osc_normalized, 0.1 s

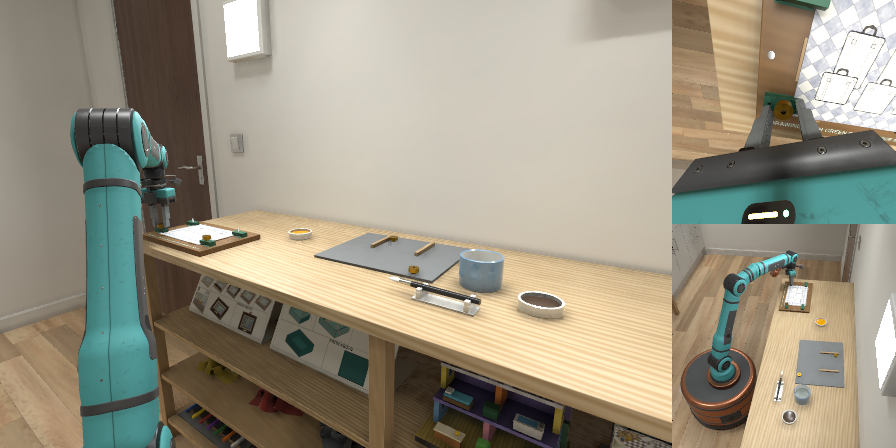R 318 766 890, 0 0 -100, 62 -79 0, 33. Base. Camera 36 -621 1180, 58 78 -23, 80 -60 -2

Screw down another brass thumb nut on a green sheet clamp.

[0.000, 0.000, 0.000, 0.003, 0.001, 0.036, 0.40, 0.000, 0.000, 0.000]
